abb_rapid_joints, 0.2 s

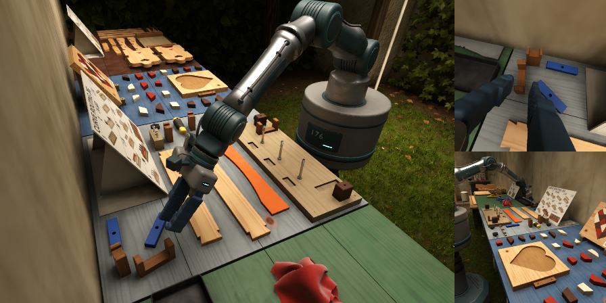R joints 1 62 58 -17 22 -143, 907 -39 102, 61 -12 -78, -37 -92 -15, 32. Torso joints 173. Base. Camera 1156 344 597, -62 -53 -58, -66 75 3
MoveAbsJ [0.8,62.1,58.1,-16.8,22.2,-142.5], vmax, fine, tool0;
g_MoveTo 31.6;
Set_torso [172.8];
Set_base [0.0,0.0,0.0];

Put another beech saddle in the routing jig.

MoveAbsJ [-0.2,65.3,55.4,-24.8,18.3,-146.7], vmax, fine, tool0;
Set_base [0.1,0.0,0.0];
